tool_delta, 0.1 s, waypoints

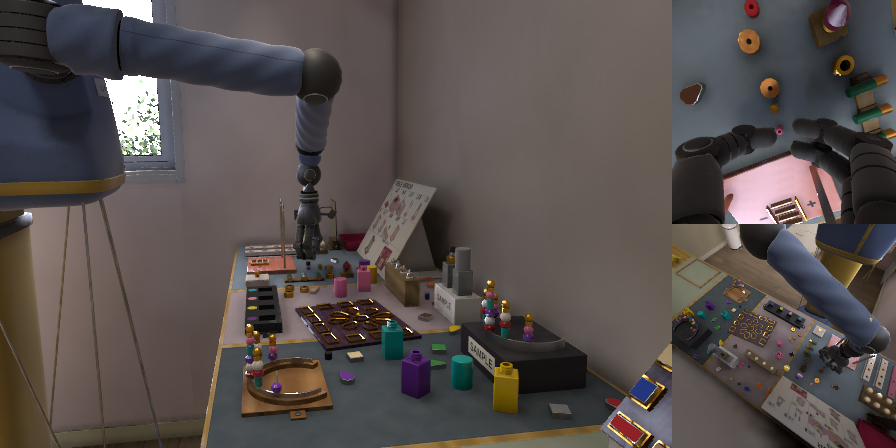R -85 353 1597, 0 100 -1, -30 -1 -95, 16, tips 0 -20 158, 15 19 159, -15 19 160. Camera 393, 0 15 99, 100 1 0

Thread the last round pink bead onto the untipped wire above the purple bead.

R495495511501500500500t500500500i500500500m500500500
